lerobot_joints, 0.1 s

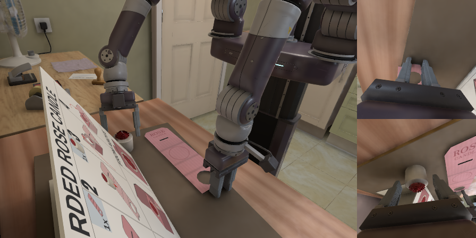R joints 9 53 34 61 55 35 -119, 569 -166 60, 23 44 -87, -89 46 0, 80. L joints -7 62 10 87 0 22 -92, 495 139 28, 0 0 -100, 99 -16 0, 28. Torso joints 912. Base. Camera 849 313 434, -64 -58 -51, -70 72 5
{"right_j1.pos": 9.3, "right_j2.pos": 52.9, "right_j3.pos": 34.3, "right_j4.pos": 60.5, "right_j5.pos": 54.9, "right_j6.pos": 35.1, "right_j7.pos": -118.5, "right_grip.pos": 85, "left_j1.pos": -6.6, "left_j2.pos": 61.6, "left_j3.pos": 9.5, "left_j4.pos": 86.7, "left_j5.pos": -0.4, "left_j6.pos": 22.2, "left_j7.pos": -92.3, "left_grip.pos": 30, "t1.pos": 912.4, "forward.pos": 0.0, "left.pos": 0.0, "turn_left.pos": 0.0}

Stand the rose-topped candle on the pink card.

{"right_j1.pos": 8.4, "right_j2.pos": 56.4, "right_j3.pos": 34.3, "right_j4.pos": 57.6, "right_j5.pos": 56.3, "right_j6.pos": 34.1, "right_j7.pos": -119.3, "right_grip.pos": 85, "left_j1.pos": -6.6, "left_j2.pos": 61.5, "left_j3.pos": 9.6, "left_j4.pos": 86.8, "left_j5.pos": -0.3, "left_j6.pos": 22.2, "left_j7.pos": -92.4, "left_grip.pos": 27, "t1.pos": 912.4, "forward.pos": -0.1, "left.pos": 0.2, "turn_left.pos": 0.0}
